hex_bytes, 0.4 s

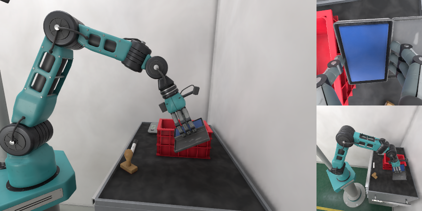R 107 189 531, 49 87 -6, -14 1 -99, 67, tips 0 -46 121, 19 37 123, 0 37 123, -19 36 123. Camera 350, 0 21 98, 100 -2 0

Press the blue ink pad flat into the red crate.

8037107938A686F48780D800800800800800800800800800800800800
